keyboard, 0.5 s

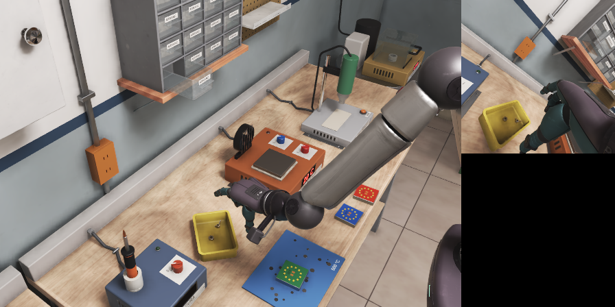R 19 746 725, -25 90 35, -67 -42 61, 71, tips 15 -12 123, 15 105 123, 7 43 74, -10 40 66, -22 39 60. Camera 901, 1 62 79, 100 -2 0

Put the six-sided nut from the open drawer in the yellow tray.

esc
